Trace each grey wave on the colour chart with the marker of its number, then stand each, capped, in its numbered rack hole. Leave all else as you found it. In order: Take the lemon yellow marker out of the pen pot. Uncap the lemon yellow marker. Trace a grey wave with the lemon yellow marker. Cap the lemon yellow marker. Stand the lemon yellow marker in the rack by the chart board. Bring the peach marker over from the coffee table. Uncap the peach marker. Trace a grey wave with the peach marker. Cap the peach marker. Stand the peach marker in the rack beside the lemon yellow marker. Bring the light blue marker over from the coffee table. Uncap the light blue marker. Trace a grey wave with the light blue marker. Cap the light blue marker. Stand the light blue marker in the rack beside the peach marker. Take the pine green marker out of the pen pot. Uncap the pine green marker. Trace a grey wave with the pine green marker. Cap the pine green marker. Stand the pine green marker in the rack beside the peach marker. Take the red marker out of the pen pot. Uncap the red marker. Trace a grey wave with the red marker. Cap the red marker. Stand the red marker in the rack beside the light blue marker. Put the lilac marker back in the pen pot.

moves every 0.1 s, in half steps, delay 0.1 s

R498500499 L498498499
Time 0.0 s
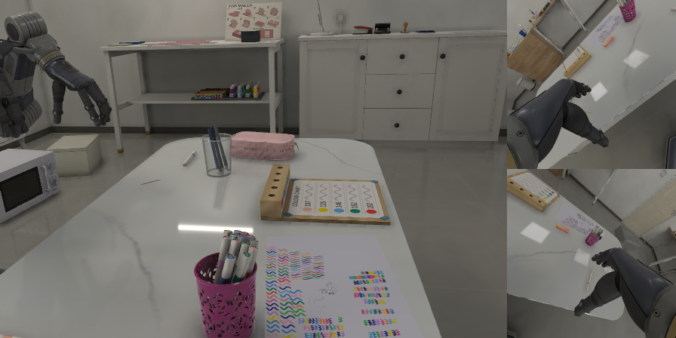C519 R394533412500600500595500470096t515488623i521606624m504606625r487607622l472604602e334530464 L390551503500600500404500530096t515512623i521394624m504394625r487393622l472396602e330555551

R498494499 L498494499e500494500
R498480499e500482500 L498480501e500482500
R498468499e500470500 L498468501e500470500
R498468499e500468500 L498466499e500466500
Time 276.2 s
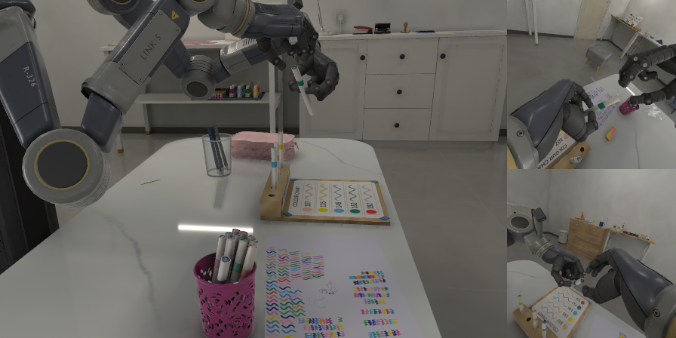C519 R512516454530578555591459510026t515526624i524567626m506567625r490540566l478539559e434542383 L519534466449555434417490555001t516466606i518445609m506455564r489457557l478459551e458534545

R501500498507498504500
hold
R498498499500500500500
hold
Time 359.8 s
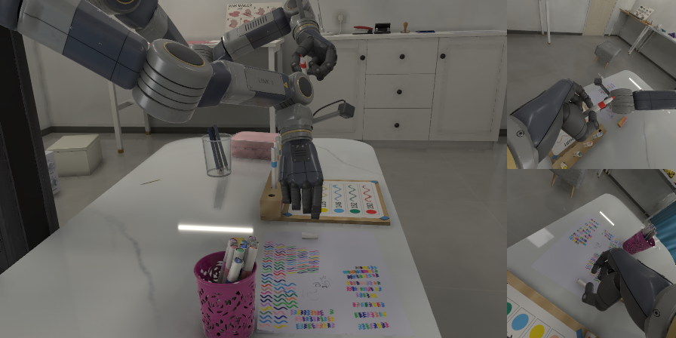C519 R520587439508599507497507400011t517529606i518565608m506543574r490540566l478539560e465518406 L522528490451560437416486552001t517466606i519445608m507455562r490457556l478459551e457527554

R498526499499514498500
R498520499
R499512498
hold
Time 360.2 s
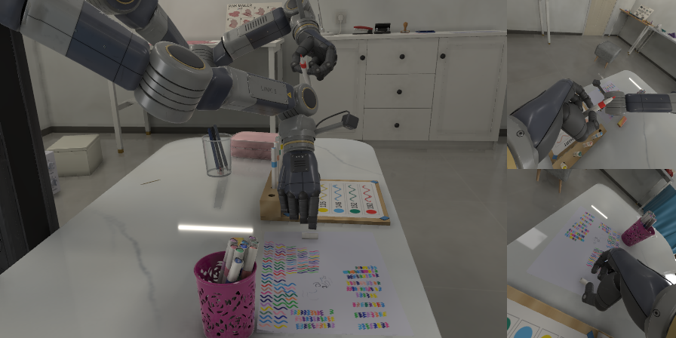C519 R520592439510599505487507401011t517529606i518565608m506543574r490540566l478539560e464519412 L522528490451560437416486552001t517466606i519445608m507455562r490457556l478459551e457527554

hold
R498498499
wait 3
R498506499
R496516499500498500500
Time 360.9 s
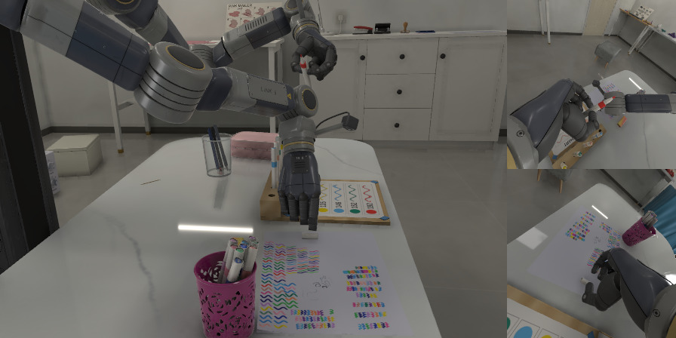C519 R520592439510599506488507401011t517529606i518565608m506543574r490540566l478539560e464520412 L522528490451560437416486552001t517466606i519445608m507455562r490457556l478459551e457527554

R496524499500496500500
R496526499e500502508
R498524499502498499500
R500518500
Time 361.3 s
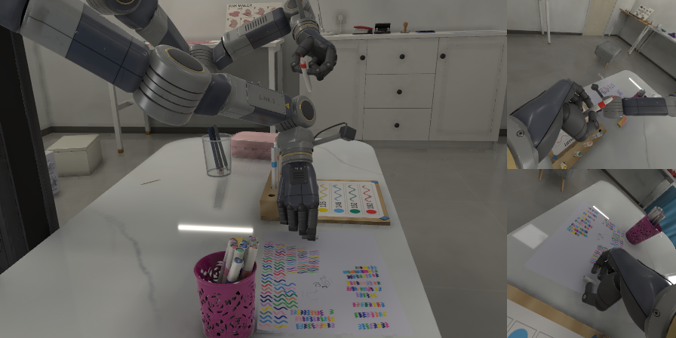C519 R519598439509599506490507401011t517529606i518565608m506543574r490540566l478539560e464521413 L522528490451560437416486552001t517466606i519445608m507455562r490457556l478459551e458528554

R498514499500500500500
R498510499
hold
Ri499501500
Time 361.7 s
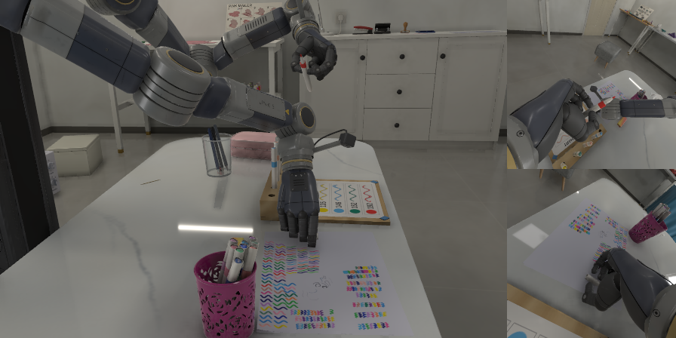C519 R519601439509599506490507401011t517529606i518565608m506543574r490540566l478539560e463521415 L522528490451560437416486552001t517466606i519445608m507455562r490457556l478459551e458528555

Rt500504500i500496500
Rt500505500
Ri500496501
Rt500503500i500496501
Ri500496501
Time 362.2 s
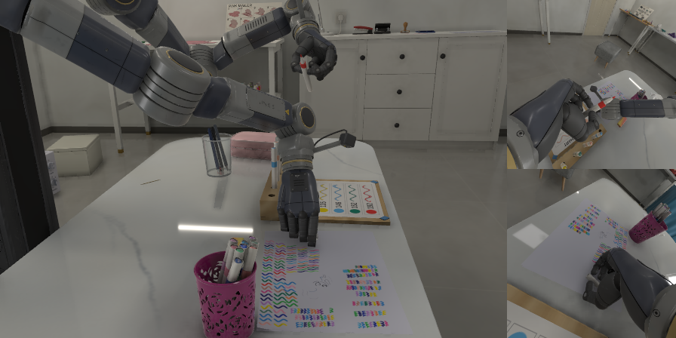C519 R519601439509599506490507401005t517533607i518561607m506543574r490540566l478539560e463521415 L522528490451560437416486552001t517466606i519445608m507455562r490457556l478459551e458528555

Rt500502500i501495500
Rt500497500i501495500
Rt500501499i500497499m500500499l501500499 Li501507495
Rt501506497i501495497m500500497r500500497l501500497
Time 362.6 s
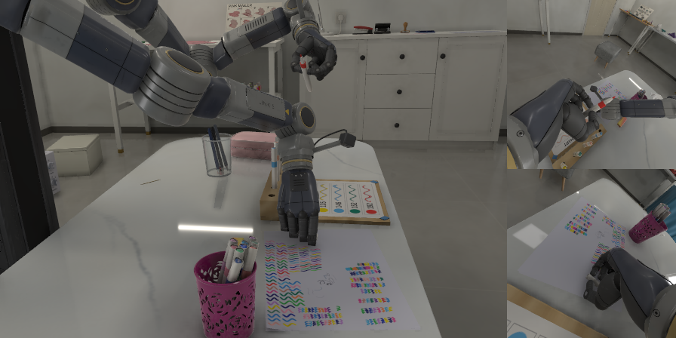C519 R519601439509599506490507401002t517533607i519557608m506543574r490540566l478539560e463521415 L522528490451560437416486552001t517466606i519445608m507455562r490457556l478459551e458528555

Rt501510496i501494496
Ri501493496m500500497r500500497l501500497
Rm500500497r500500497l501500497
Rm500500497
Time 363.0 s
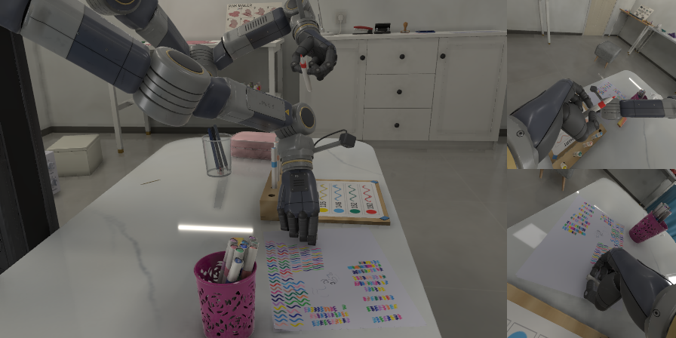C519 R519601439509599506490507401000t517534606i519556607m506543572r490540563l479539557e463521415 L522528490451560437416486552001t518466606i519445608m507455562r490457556l478459551e458528555

Rt501508496m500500497r500500497l500500498
Rm500500497r500500497l500500498
hold
R498496499t501507497i501494497m500500497r499501497l500501498
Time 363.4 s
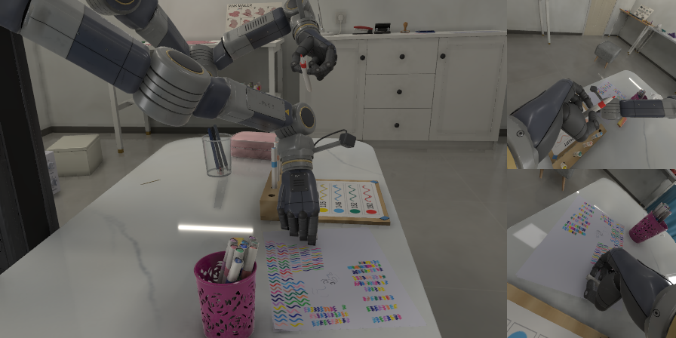C519 R519601439509599506490507401000t517535606i519556607m506544567r491540560l479539554e463521415 L522528490451560437416486552001t518466606i519445608m507455562r490457556l478459551e458528555

R498490499m500500497
R499472498
R499452498i501494497m500501498r500501499l500501499
R500434500502496499500t501506497
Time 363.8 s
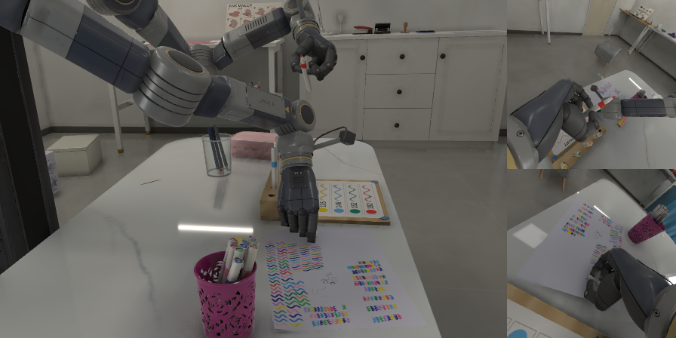C519 R519598439509599506490507401000t517535606i519556608m506544564r490541557l479540552e463521413 L522528490451560437416486552001t518466606i519445608m507455562r490457556l478459551e458528555

R500426500506490500500m500501499r500502499l500501499
R502436501515480500500
R507452502520470499500e501488442
R509466504525462500500
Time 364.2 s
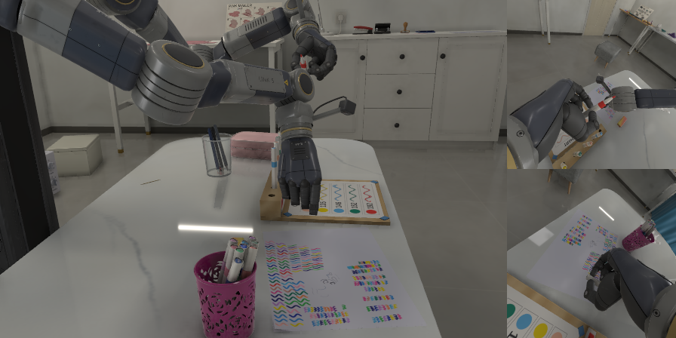C519 R520584440508599512498513401001t518535606i519556608m506545563r490542556l478541551e465518403 L522528490451560437416486552001t518466606i519445608m507455562r490457556l478459551e458528555

R510476508529458501500
R510478508529458501500
R510476506529456499500
R508470506527456493500e482500447
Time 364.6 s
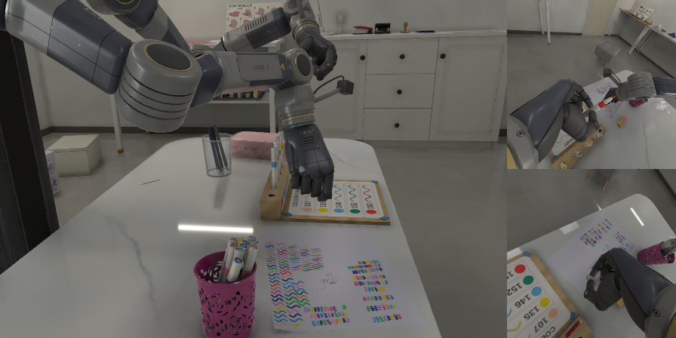C519 R522577442501594534528532409001t518535606i519556608m506545563r490543556l478541551e463518390 L522528490451560437416486552001t518466606i519445608m507455562r490457556l478459551e457528554

R507462502524458488500
R503448497518458483500
R498440494517458477500
R496436493515458471500
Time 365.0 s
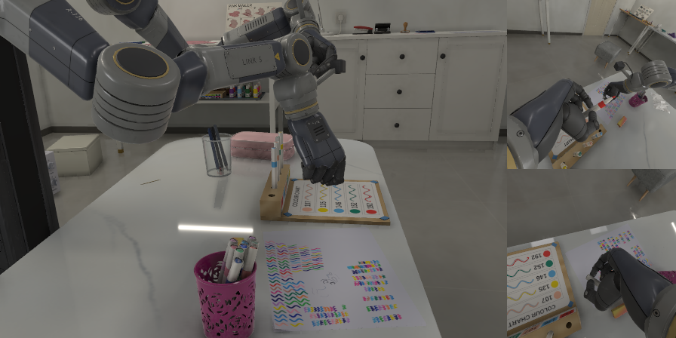C519 R524569443494587549558543431001t518535606i519556608m506545563r490543556l478541551e458518379 L522528490451560437416486552001t518466607i519445608m507455562r490457556l478459551e458528554

R496434493515458471500e466498447
R496432493513458470500e467494451
R496432491510460468500e464498458
R489430488508464467500e461500461 L499500496
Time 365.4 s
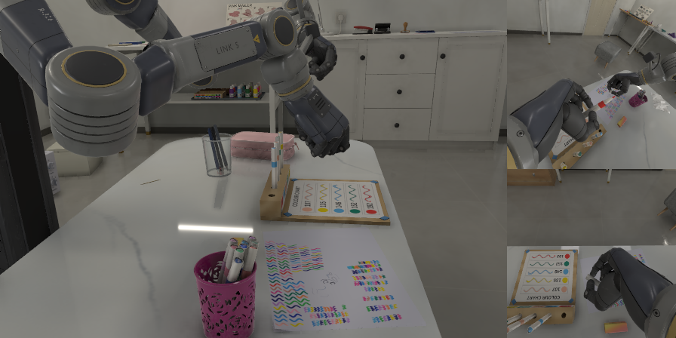C519 R523554442496582557585533458001t518535606i519556608m506545563r490543556l478541551e450518367 L522528490451560437416486552001t518466607i519445608m507455562r490457556l478459551e458528555

R482426486503468462500e459500461 L497504488
R477422483497470457500e456500460 L494514469498500501500
R473420482497472455500e453498463 L491526449
R472422480497474455500e452498465 L490534430496502499500
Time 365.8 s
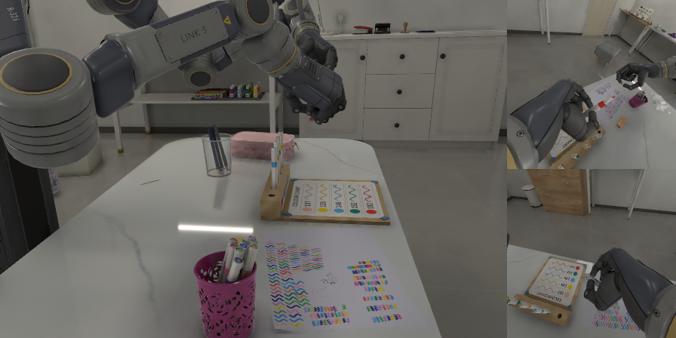C519 R520538439505581558598506483001t518535606i519556608m506545563r490543556l478541551e441518358 L522530486451560436416486552001t518466607i519445608m507455562r490457556l478459551e457529553

R473424482495474456500e452496467 L491536424494502500500
R474428486493476456500e458494474 L492530438
R477436491489480457500e466494480 L494520460498500501500
R485460504480490462500e488500493 L495510483
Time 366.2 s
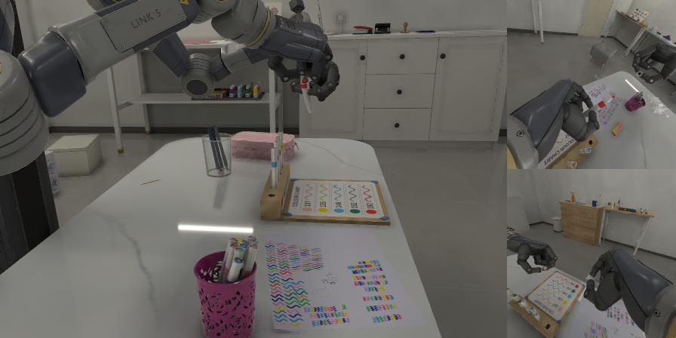C519 R515521435521580557596472503001t518535606i519556608m506545563r490543556l478541551e430517350 L520537471450558435416488553001t518466607i519445608m507455562r490457556l478459551e457533547

R492482517470500464500
R494496526465504468500
R497502530463508468500
R497504530460510467500
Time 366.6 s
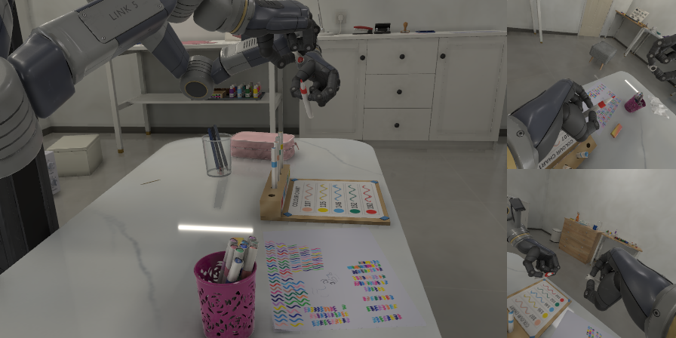C519 R514515437542581540585449515001t518535606i519556608m506545563r490543556l478541551e431518351 L520539469450557435416488553001t518466607i519445608m507455562r490457556l478459551e457534546

R497506530460512465500
R499506529460512465500
R499506529460510467500e533512539
R499506529460510467500e534504535
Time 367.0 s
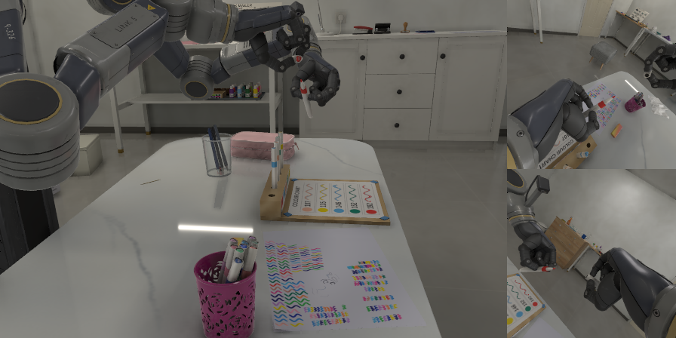C519 R515517443564576512571435526001t518535606i519556608m506545563r490543556l478541551e438524361 L520539469450557435416488553001t518466607i519445608m507455562r490457556l478459551e457534546

R499508529460510467500
R499508527460510467500
R501508527460510465500
R501510529460510465500e532498537
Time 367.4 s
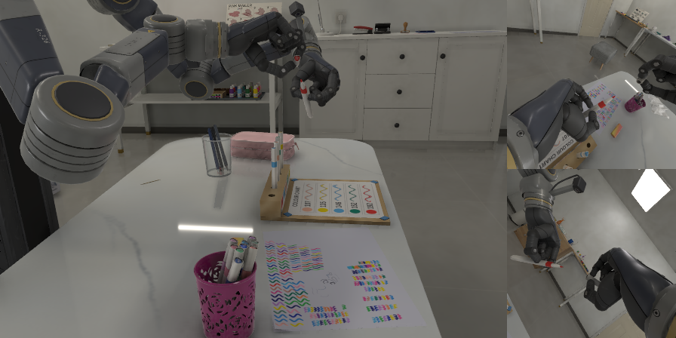C519 R515518448581557486557429542001t518535606i519556608m506545563r490543556l478541551e445526369 L520539469450557435416488553001t518466607i519445608m507455562r490457556l478459551e457534546

R501510529460510467500e534494537
R501508527462510466500e530494536 L499498498
R500508523465510470500e525494533
R500506516474508478500
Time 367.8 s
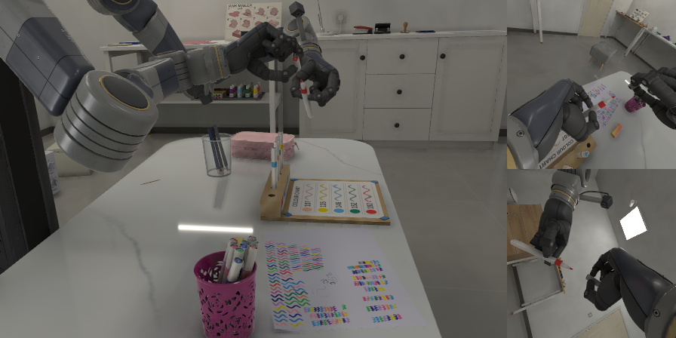C519 R516519454590527467542432560001t518535606i519556608m506545563r490543556l478541551e451525377 L520539469450557435416488553001t518466607i519445608m507455562r490457556l478459551e457534546

R501504510481504484500
R499502504490502492500
hold
hold
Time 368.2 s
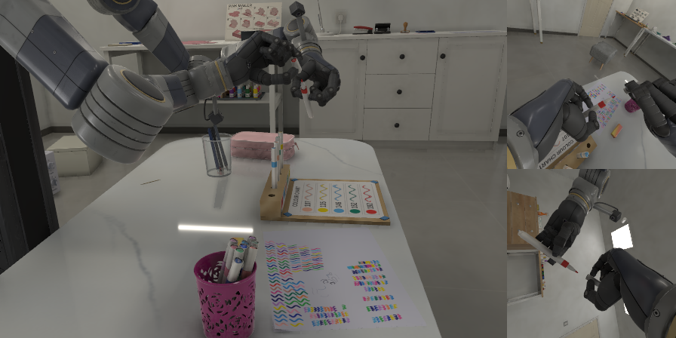C519 R517520457591510460537437568001t518535606i519556608m506545563r490543556l478541551e454524381 L520539469450557435416488553001t518466607i519445608m507455562r490457556l478459551e457534546

hold
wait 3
L497494497
L495492495498502499500
L494488493496502499500
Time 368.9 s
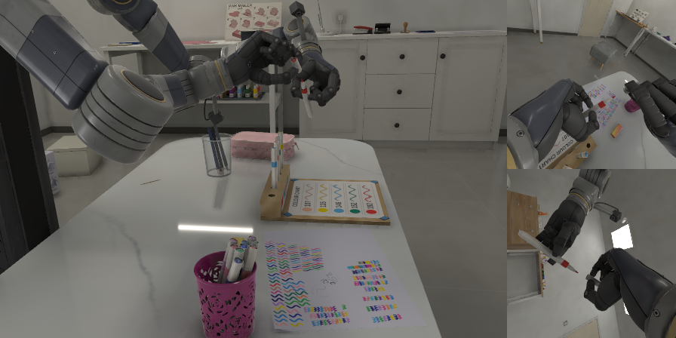C519 R517520457591510460537437568001t518535606i519556608m506545563r490543556l478541551e454524381 L520538469450557435416488553001t518466607i519445608m507455562r490457556l478459551e457534546

L494488491496502499500
L496488491496502499500
L496490493496502499500
L497494495
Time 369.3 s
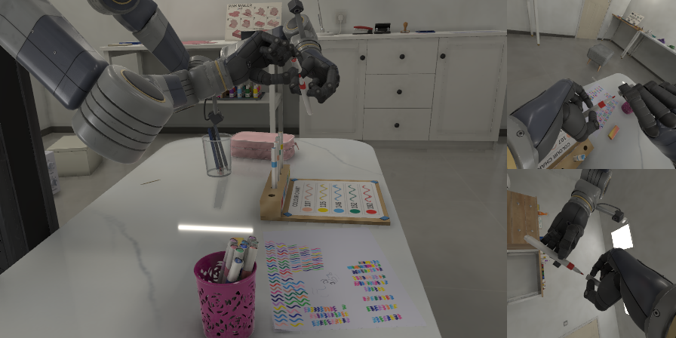C519 R517520457591510460537437568001t518535606i519556608m506545563r490543556l478541551e454524381 L519536467449555434417490555001t518466607i519445608m507455562r490457556l478459551e457534545

hold
hold
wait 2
Rt500505498
hold
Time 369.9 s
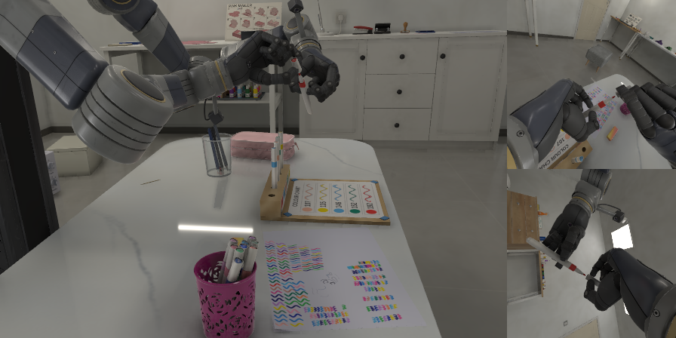C519 R517520457591510460537437568001t518535606i519556608m506545563r490543556l478541551e454524381 L519535467449555433417491556001t518466607i519445608m507455562r490457556l478459551e458534545

hold
R500502500 L498496499
R501504502 L497494497
R499504504 L497494495
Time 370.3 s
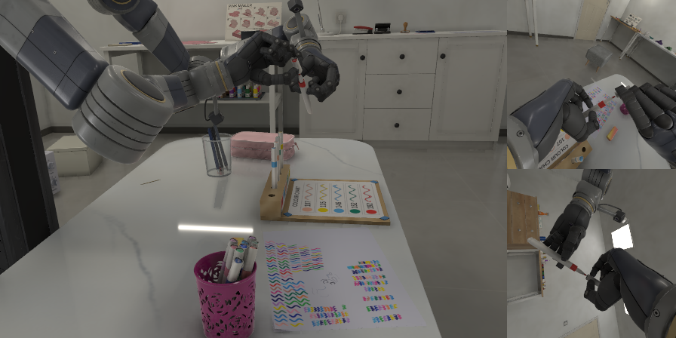C519 R517520457591510460537437568001t517535606i519556608m506545563r490543556l478541551e454524381 L519535467449555433417491556001t518466607i519445608m507455562r490457556l478459551e458534545

R499502504 L497494495
R501502502 L497494495
R501504502 L497494495
R499502502
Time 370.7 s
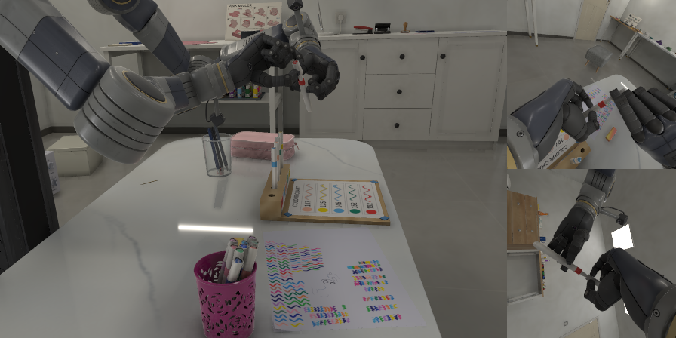C519 R517521458591510460537437568001t517535606i519556608m506545563r490543556l478541551e454525382 L519534466449555434417491556001t518466607i519445608m507455562r490457556l478459551e458534545

hold
L498498501
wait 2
R498500501 L497498497
R501502502 L497496497
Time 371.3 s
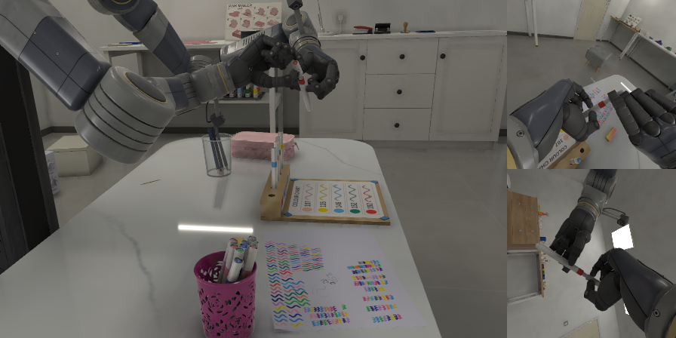C519 R517521458591510460537437568001t517535606i519556608m506545563r490543556l478541551e454525382 L519534466449555433417491556001t518466607i519445608m507455562r490457556l478459551e458534545

R501504502 L495494497
L495494497
R498500501
Lt499494498i501507497
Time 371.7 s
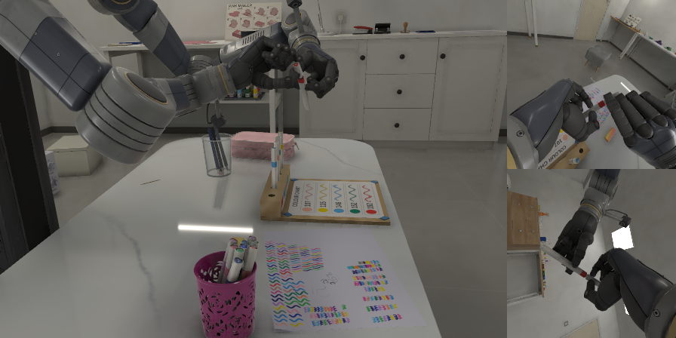C519 R518522458591510460537437568001t517535606i519556608m506545563r490543556l478541551e454525383 L518533465449555433417491556001t518466607i519445608m507455562r490457556l478459551e458534545

hold
hold
Rt502512495i503489493m500500502r500500501l500500501 Lt501488494i503512492m500500502r500500501l501500501
R500500500t503520488i504481486 L498498499t502479487i505519485
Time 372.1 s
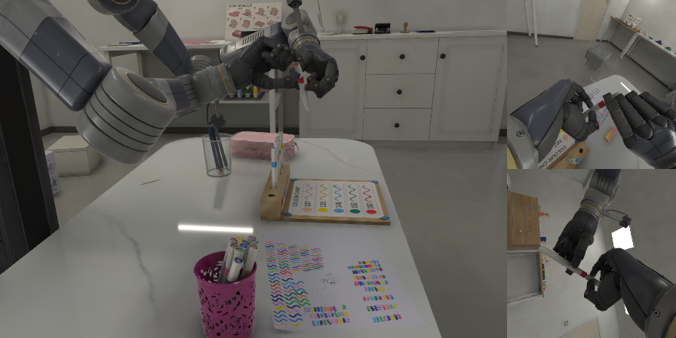C519 R518522459591510460537437568001t517535606i519556608m506545563r490543556l478541551e455525383 L518533465449555433417491556001t517466607i519445609m507455562r490457556l478459551e458534545

Rt504525483i506477481m500500501 L497498497t503474482i506523479
R498500501 Li506524479r500500499
R498502501t504525483m500500499r500500499l501500499 L497496497m500500499l500500499
R501504502 L495494495
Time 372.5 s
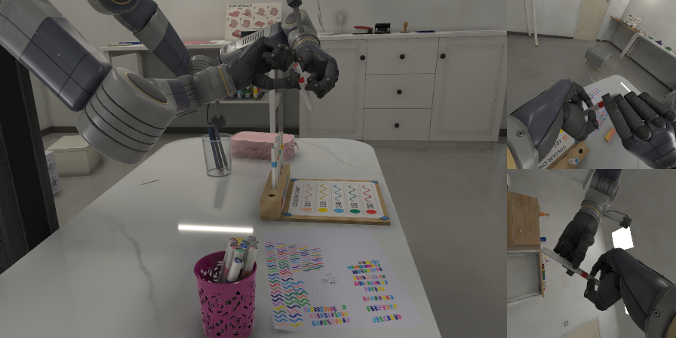C519 R518522459591510460537437568000t517536606i519556608m506545564r490543557l478542552e455525383 L518533465449555433417491556000t517464606i519445608m507455564r490457557l479459552e458534545

R501504504504500499500i506476481m500500499r500501499 L495492495499502496500e503494505
R501506504509500496500 L494490493497504495500
R502510506511500495500 L494490491497506495500
R502510506509500496500 L491490490495506495500
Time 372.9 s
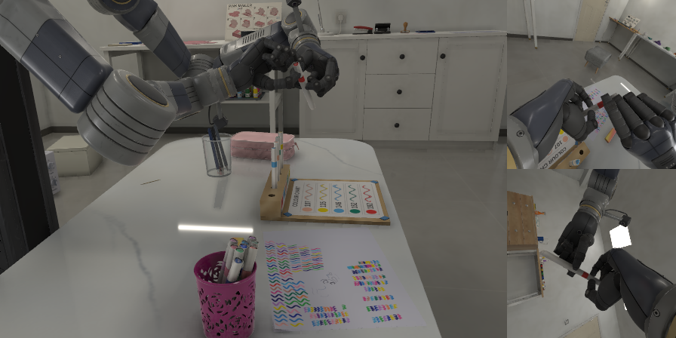C519 R518523459591509460535433565000t516536606i519556608m506545563r490543556l479542551e454526384 L518532465449555434418493556000t516463606i519445608m507455563r490457556l478459551e459533546

R503510505510502497500 L489488488495506495500
R503512505510502497500 L489488488497506495500
R503512505506500498500 L489488488t506476482i506525480
hold
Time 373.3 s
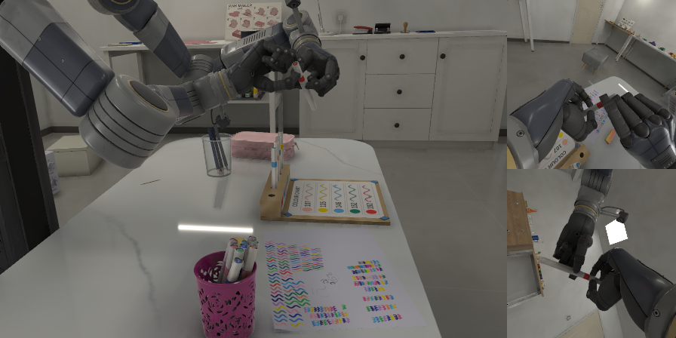C519 R518523460591510460534427560000t513537606i519556608m506545563r490543556l479542551e454528386 L518532464449555434419496559000t515463606i519444608m507455563r490457556l478459551e459534545

hold
R500504500487498507500 L493494496503498503500
R499500496476496510500 L494498500506494507500
R499498496481498507500 L496500499505494505500
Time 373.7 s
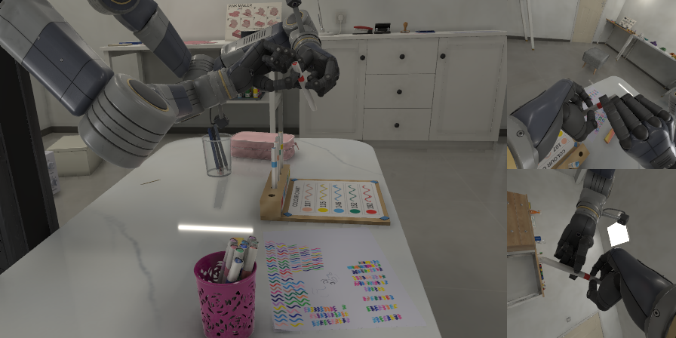C519 R518523460591510460535430562000t513537606i519556608m506545563r490543556l479542551e454528385 L518532464449554434419494558000t515463606i519444609m507455563r490457556l478459551e459534545

R499498496 L498500501
R499496496 L498500501
L499502502
R498496494
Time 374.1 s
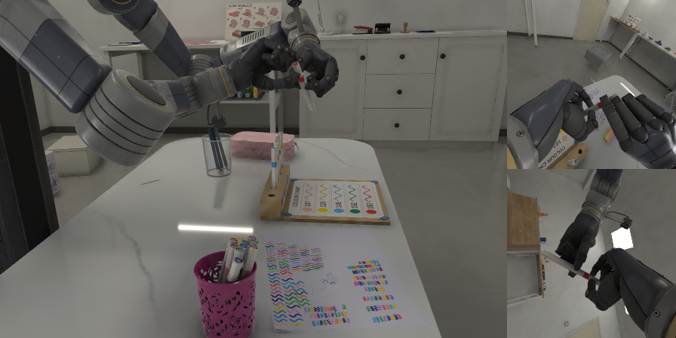C519 R518523459591510460536436568000t516536606i519556608m506545563r490543556l479542551e454526383 L518532464449555433417491556000t516463606i519445609m507455563r490457556l478459551e459534545

hold
hold
hold
R497496497
R497494497t503524482 L501502502
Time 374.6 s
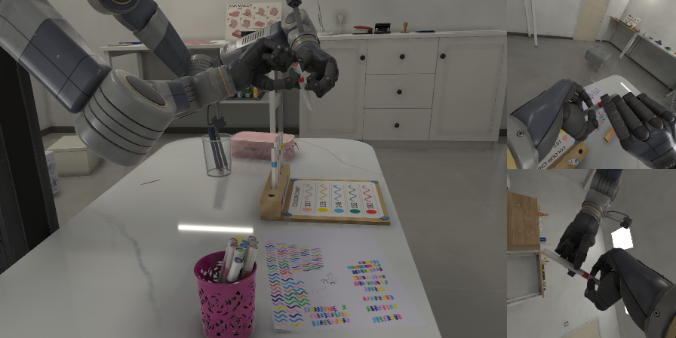C519 R518523459591510460536436568000t517536606i519555608m506545563r490543556l479542551e454526383 L518532464449555434417491556000t517464606i519445608m507455563r490457556l478459551e458534545

hold
hold
Rt501513492i503487492 Lt503479485i505521484m500500499r500499499
Rt500499500i500499500 Lt502483489i504518488l500499499
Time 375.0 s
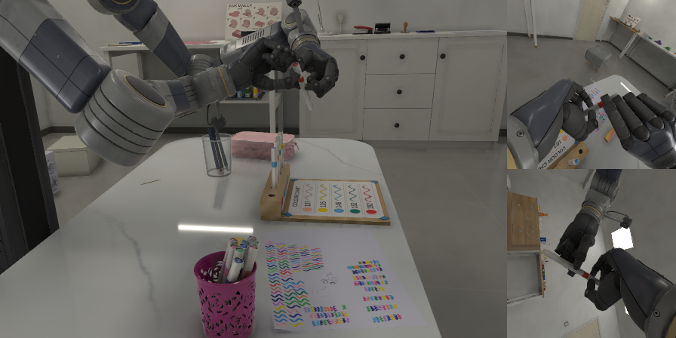C519 R518523459591510460536436568000t517536606i519555608m506545563r490543556l479542551e454526383 L518533464449555434418491556000t517464606i519445609m507455563r490457556l478459551e458534545

Rt500498500i500501500 Lt501487492i503514491
Rt500497500i500503500 Lt500490494i502511493
Rt500496501i500504500 Lt500492495i502510494
Rt500493500i499509499m500499503r500499502l500499501 Lt500493496i500508495
